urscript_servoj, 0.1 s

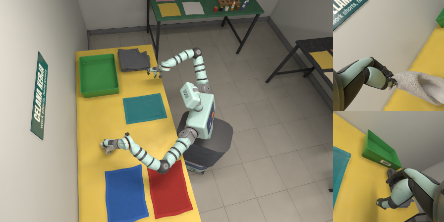R joints 159 76 -119 112 -115 74 -129, 595 -197 191, 9 -1 -100, 99 -9 9, 46, tips 13 10 104, 18 69 105, 3 69 105. L joints 68 98 -16 84 97 -79 47, 632 521 242, 32 8 -94, -91 -23 -33, 0, tips 14 -31 105, 18 -44 106, 3 -41 105. Torso joints 84. Base. Camera 211 848 1532, 9 -49 -87, -94 -34 9
servoj([2.7794, 1.3267, -2.0837, 1.9537, -2.0028, 1.2949, -2.2495]) # right
rq_move(110) # right
set_thumb([0.013, 0.010, 0.104]) # right
set_index([0.018, 0.069, 0.105]) # right
set_middle([0.003, 0.069, 0.105]) # right
servoj([1.1933, 1.7082, -0.2870, 1.4684, 1.6884, -1.3820, 0.8207]) # left
rq_move(255) # left
set_thumb([0.014, -0.031, 0.105]) # left
set_index([0.018, -0.044, 0.106]) # left
set_middle([0.003, -0.041, 0.105]) # left
set_torso([0.084])
set_base([0.000, 0.000, 0.0000])

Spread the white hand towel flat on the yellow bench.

servoj([2.7787, 1.3267, -2.0837, 1.9534, -2.0028, 1.2940, -2.2494]) # right
set_middle([0.003, 0.068, 0.105]) # right
servoj([1.2431, 1.7241, -0.2762, 1.5280, 1.6944, -1.4208, 0.8764]) # left
set_thumb([0.020, -0.075, 0.075]) # left
set_index([0.014, -0.012, 0.087]) # left
set_middle([0.005, -0.028, 0.096]) # left
